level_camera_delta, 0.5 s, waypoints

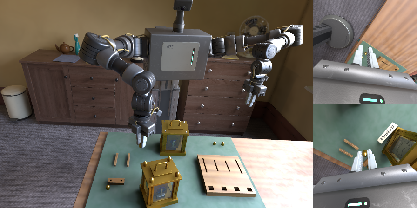R -25 604 698, 0 100 -1, 77 -1 -63, 15. L 544 527 984, 0 100 0, 38 0 -92, 14. Base. Camera 765, 3 50 87, 100 -7 0

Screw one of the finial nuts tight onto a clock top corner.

R598458590501440500485 L501499500500500500500 B500500500
